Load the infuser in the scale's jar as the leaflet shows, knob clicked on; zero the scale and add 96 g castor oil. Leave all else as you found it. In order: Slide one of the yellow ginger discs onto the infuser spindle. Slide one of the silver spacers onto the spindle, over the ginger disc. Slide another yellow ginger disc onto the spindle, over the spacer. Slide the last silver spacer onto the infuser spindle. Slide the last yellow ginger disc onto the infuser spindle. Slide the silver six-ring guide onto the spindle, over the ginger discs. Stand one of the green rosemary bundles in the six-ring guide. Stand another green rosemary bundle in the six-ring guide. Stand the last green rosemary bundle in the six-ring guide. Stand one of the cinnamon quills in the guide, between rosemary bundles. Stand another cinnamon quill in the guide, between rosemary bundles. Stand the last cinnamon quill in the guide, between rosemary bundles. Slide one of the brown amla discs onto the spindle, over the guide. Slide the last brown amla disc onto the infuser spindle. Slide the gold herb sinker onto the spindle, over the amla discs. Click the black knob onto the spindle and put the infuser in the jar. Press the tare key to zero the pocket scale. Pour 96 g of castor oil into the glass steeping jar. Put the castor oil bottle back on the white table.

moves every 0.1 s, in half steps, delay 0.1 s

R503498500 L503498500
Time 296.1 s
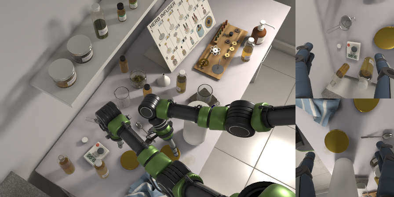C561 R505859389500600500431500572126t500425646i512574647m488574647e573780376 L448850396467588535561548436126t500575645i512426647m488426647e516787325

hold
hold
R506498499
hold
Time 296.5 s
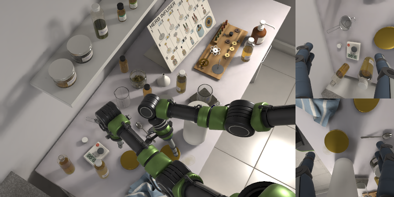C561 R505859389500600500431500572126t500425646i512574647m488574647e572780376 L448850396467588535561548436126t500575645i512426647m488426647e516787325

hold
hold
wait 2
R502498494500498503500t500501500i500499500m500499500 L502498497
R496504475503486507500t500509500i500491500m500491500 L500498490504498501500
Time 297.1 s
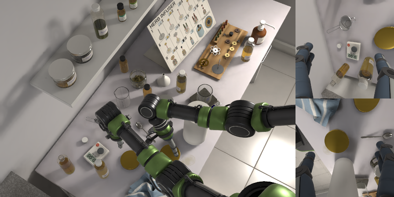C561 R505859389500600500431500572126t500425646i512574647m488574647e573780376 L448850396467588535561548436126t500575645i512426647m488426647e516787325

R492512453503472512500t500512500i500488500m500488500 L496498482512496501500
R491520437504460515500t500511499i500489499m500489499 L493496475516494502500
R495524432504454518500t500510499i500490499m500490499 L494496471518494503500
R501524434504454518500t500502500i500499500m500499500 L494494471518492503500
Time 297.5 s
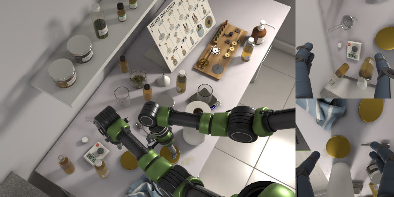C561 R503862382494600501421495561105t500438646i512560647m488560647e574783372 L447850393466585539562552441126t500575645i512426647m488426647e517790322

R509526440504454515500t500513501i500491501m500491501 L497492470516492504500
R514526446504452515500t500503500i500498500m500498500 L498490472515492503500
R522526452502452514500t500513501i500489501m500489501 L501488471515494506500
R530526458502452514500t500499499i500499499m500499499 L504488471515494506500
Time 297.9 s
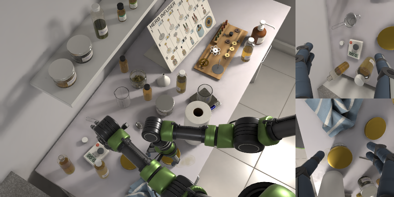C561 R504866372485599500408486538090t500447646i512554647m488554647e579789365 L446849389463581545563558448126t500575645i512426647m488426647e520795315

R536526464502452511500t500507500i500495500m500495500 L506486467515494506500
R543524472503452510500t500496499i500502499m500502499 L510484465515492506500
R548524478501452508500 L511482464515492506500
R555522485503452507500i500503500m500503500 L513480465515492506500
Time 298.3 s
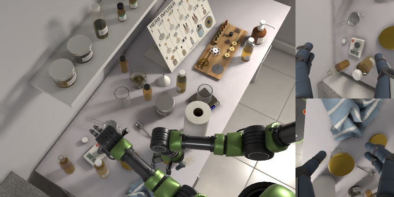C561 R509870366479598496403479511084t500450646i512551647m488551647e587796361 L446846384458575550563564456126t500575645i512426647m488426647e525800309

R560522492503450507500 L514480463514492508500
R566518498502450504500t500499500 L516478464514492508500
R570516501503450502500 L520478462514492508500
R573512508503452502500 L518478461514492508500
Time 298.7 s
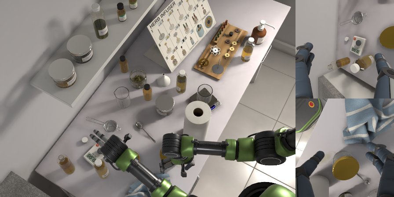C561 R518874365477597491404476484090t500447645i512553647m488553647e598802359 L448843378453569554562570465126t500575645i512426647m488426647e531804302

R578508512504452501500 L519478460515492511500
R579502517504452498500 L519476460515490511500
R581498521505450496500 L520476458513490509500
R581492524506450495500 L519474457514490508500
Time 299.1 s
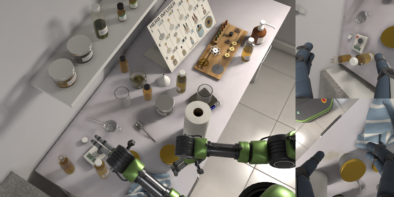C561 R531875367480597487413476457090t500446645i512553647m488553647e611807358 L451840371447562557560576474126t500575645i512426647m488426647e538808295

R582488527507452493500 L518476458514490508500
R578480529507452493500 L518476458514490508500
R575476532509452491500 L519476457514490508500
R573468533511452491500 L517476456513490507500
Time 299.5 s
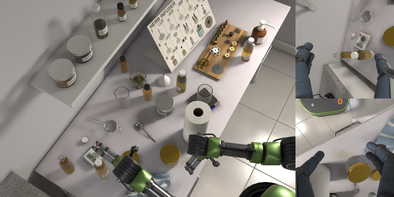C561 R544873371487598486427481434090t500446645i512553647m488553647e622810357 L453836364441555559558580483126t500575645i512426647m488426647e545810289

R567464533513454489500 L517476456513490507500
R563456536514454491500 L516476457513490507500
R558452536515454489500 L514478456514490508500
R553446536515454489500 L513478458514490508500
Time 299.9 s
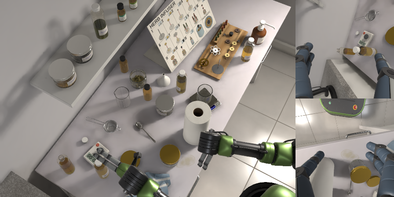C561 R555867377496599490447489416090t500446645i512553647m488553647e632812356 L456832357436549559556583492126t500575645i512426647m488426647e552811283

R546440535517456487500 L513478458514490508500
R538434537519456487500 L512476459513490507500
R532428538521458488500 L510478458513488507500
R526424536524458488500 L510478458514488505500
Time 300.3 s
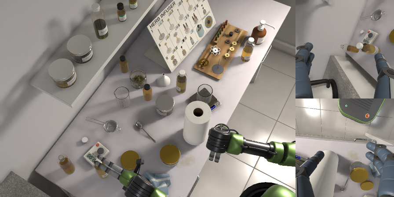C561 R562857383504600499470501405090t500446645i512553647m488553647e639812355 L457828350431542559553585502126t500575645i512426647m488426647e560812279

R520424534524460488500 L509480460514490505500
R514444522519472491500 L507486470509492504500
R506468512511484495500 L504492484505496504500
hold
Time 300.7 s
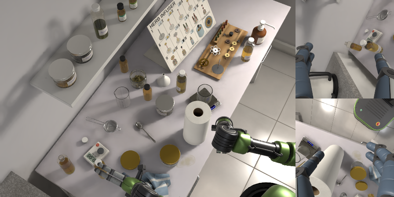C561 R565846388509599512490513401090t500446645i512553647m488553647e642812355 L458825344427536557550586510126t500575645i512426647m488426647e566812276

hold
hold
hold
hold
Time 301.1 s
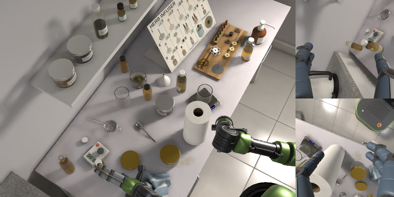C561 R565845389509599514491514401090t500446645i512553647m488553647e642812355 L458825344426536557550586511126t500575645i512426647m488426647e567812276

hold
R504498498 L506496499
hold
R504498498
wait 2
B501499500
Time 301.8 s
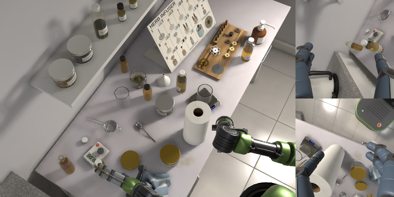C561 R565845389509599514491514401090t500446645i512553647m488553647e642812355 L458825344426536557550586511126t500575645i512426647m488426647e567812276

B504494500
B508488500
B513481500
B517474500
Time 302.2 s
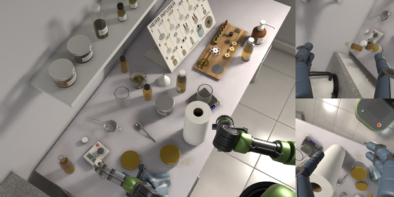C561 R566845390509599514491515401090t500446645i512553647m488553647e643812357 L459825346426536557550586511126t500575645i512426647m488426647e567812278

B522468500
B525462500
B529457500
B532452500
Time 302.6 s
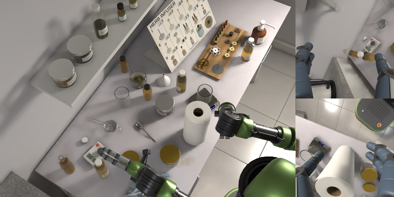C561 R569845406509599514491514401090t500446645i512553647m488553647e646812372 L462825362426536557550586511126t500575645i512426647m488426647e571812293

B535449500
B536445500
B538442500
B540440500
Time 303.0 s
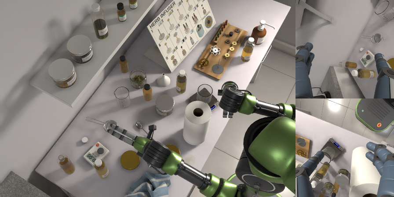C561 R574845431509599514491514401090t500446645i512553647m488553647e652812397 L468825386426536557550586511126t500575645i512426647m488426647e576812318

B542439500
B542438500
B542437500
B541438500
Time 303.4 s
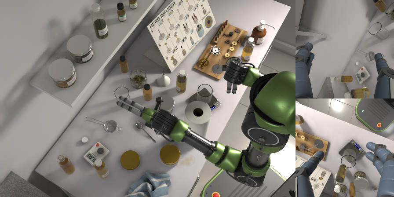C561 R581845461509599514491514401090t500446645i512553647m488553647e658812426 L474825416426536557550586511126t500575645i512426647m488426647e583812348

B540440500
B539443500
B537445500
B534449500
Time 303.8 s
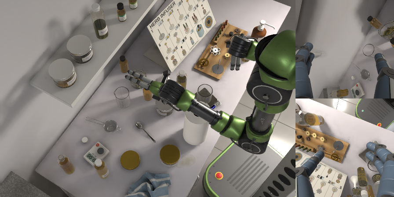C561 R588845490509599513491514401090t500446645i512553647m488553647e665812456 L481825446426536557550586511126t500575645i512426647m488426647e590812377

B531453500
B528458500
B525463500
B521469499
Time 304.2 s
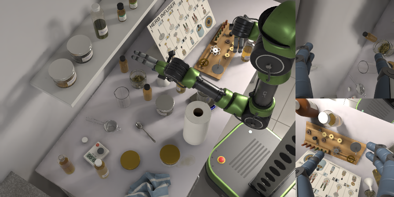C561 R593845514509599513491514401090t500446645i512553647m488553647e670812479 L487825469426536557550586511126t500575645i512426647m488426647e595812400

B517475499
L499500494 B513481500
B508488501
hold
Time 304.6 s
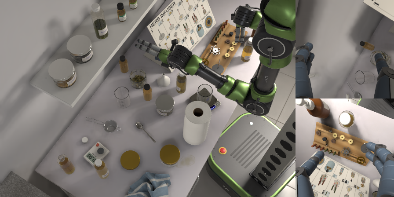C561 R596845527509599513491514401090t500446645i512553647m488553647e673812492 L490825483426536557550586510126t500575645i512426647m488426647e598812413

hold
hold
hold
hold
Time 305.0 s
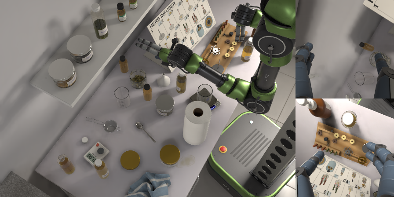C561 R596845528509599514491514401090t500446645i512553647m488553647e674812494 L490825483426536557550586511126t500575645i512426647m488426647e598812415

hold
hold
hold
hold
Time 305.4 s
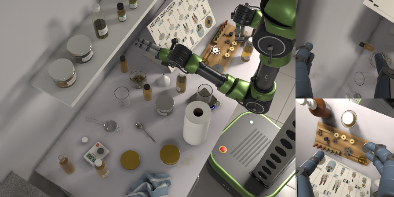C561 R596845528509599513491514401090t500446645i512553647m488553647e673812494 L489825484426536557550586511126t500575645i512426647m488426647e598812415

hold
hold
hold
hold
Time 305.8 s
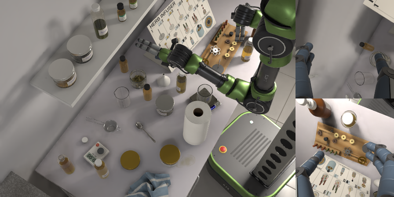C561 R596845528509599514491514401090t500446645i512553647m488553647e674812494 L490825483426536557550586511126t500575645i512426647m488426647e598812415

R503456500504500508500t500508500i500493500m500493500
R504414498508500513500t500512495i500488497m500488497
R501380498510500520500t500512493i500488495m500488495
R494378498510500520500t500514485i500487487m500487487
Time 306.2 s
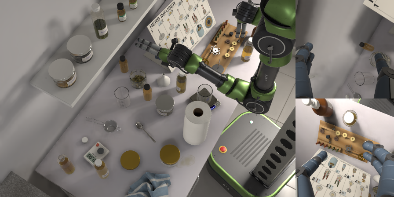C561 R596837528505599516491516402072t500456643i512544645m488544645e674812494 L490825483426536557550586511126t500575645i512426647m488426647e598812415

R468416499506502516500t500512488i500488486m500488486
R443466501499502509500t500511492i500489490m500489490
R425524505492504501500t500510497i500490496m500490496
R420566509488504496500t500506499i500494499m500494499
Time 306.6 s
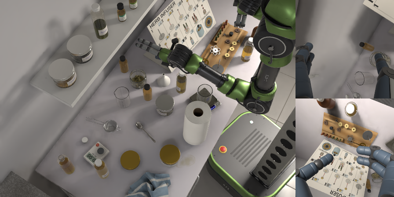C561 R590825528496598518489518402042t500470630i512529631m488529631e669812494 L490825483426536557550586511126t500575645i512426647m488426647e598812415

R432596513486504495500t500505500i500495500m500495500
R453612518487504498500t500501500i500499500m500499500
R481620526486504502500t500505498i500496499m500496499
R507622532485504507500t500502500i500497500m500497500
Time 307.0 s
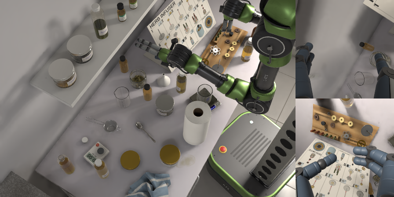C561 R579840530500599511487511402031t500476629i512524631m488524631e660811495 L489825483426536557550586511126t500575645i512426647m488426647e598812415

R532620538489506509500t500504499i500496499m500496499
R550616541489506512500t500500501i500499500m500499500
R561612542491506513500
R567608541492506514500
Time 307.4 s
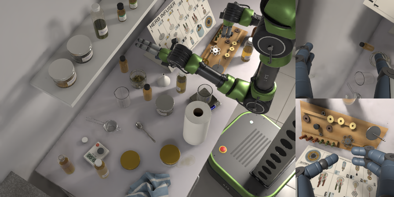C561 R583860536496600504483503401025t500479629i512521630m488521630e665812495 L490825483426536557550586511126t500575645i512426647m488426647e598812415

R570606540493506513500
R570604540493506513500
R562604537495504511500
R552598530496504509500
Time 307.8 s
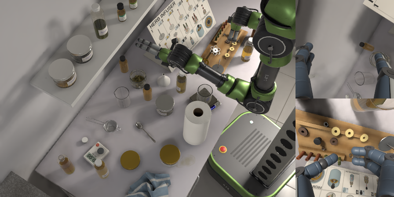C561 R594878543489599499480497402025t500479629i512521630m488521630e675812493 L490825483426536557550586511126t500575645i512426647m488426647e598812415

R534570517498502506500
R519536508499502504500
hold
hold
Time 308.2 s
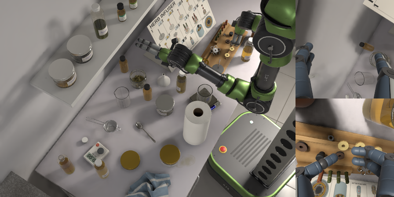C561 R599889546485599498479494402025t500479629i512521630m488521630e677812491 L490825483426536557550586511126t500575645i512426647m488426647e598812415

R501500498
hold
R500506500
R500518500
R500530500
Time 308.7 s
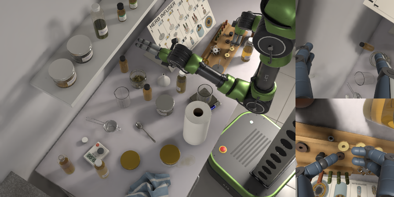C561 R599890546485599498479495402025t500479629i512521630m488521630e678812491 L490825483426536557550586511126t500575645i512426647m488426647e598812415

R500534500
R500528500
R501518498
hold
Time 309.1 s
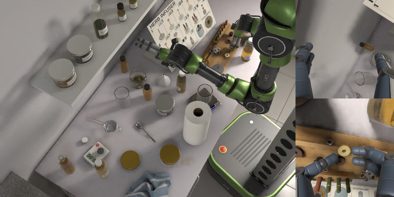C561 R599895547485599498479495402025t500479629i512521630m488521630e676812491 L490825483426536557550586511126t500575645i512426647m488426647e598812415

hold
hold
Rt500504500i500496500m500496500
Rt500505500i500490500m500490500
Rt500505500i500493500m500493500
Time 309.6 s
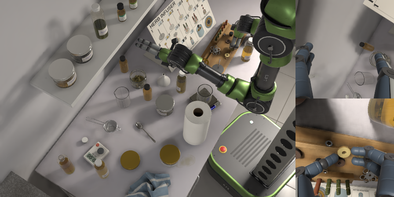C561 R599895546485599498479495402021t500480630i512519630m488519630e676812492 L490825483426536557550586511126t500575645i512426647m488426647e598812415

Rt500505500i500495500m500495500
Rt500501500i500499500m500501500
Rt500502498i500498498m500500499
Rt500504497i500496497m500498498
